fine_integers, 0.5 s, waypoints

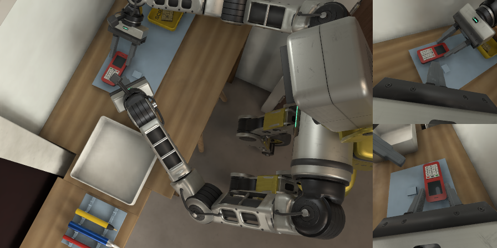R 610 -184 40, 22 70 -68, 95 -30 0, 48. L 573 -94 83, 46 -59 -66, -79 -61 0, 0. Base. Camera 319 264 1168, 4 -23 -97, -99 -16 -1
60997,-18397,3985,-20279,-14827,-8876,4819,57287,-9389,8305,23098,-11382,10381,0,0,0,0

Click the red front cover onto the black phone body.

60987,-18315,3474,-20269,-14820,-8889,3796,57236,-9364,8264,23104,-11381,10376,6,1,-1,0
